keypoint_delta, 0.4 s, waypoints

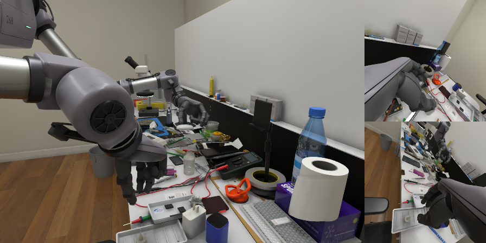R -89 247 365, 0 100 0, 30 0 95, 26, tips 15 26 124, 22 67 126, 5 67 126, -11 40 66, -27 38 59. L 33 216 747, -12 50 -86, -99 0 14, 58, tips 15 -10 124, 24 -83 125, 5 -84 125, -11 -40 66, -27 -37 59. Base. Camera 378, 0 28 96, 100 1 0

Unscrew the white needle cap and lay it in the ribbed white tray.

done
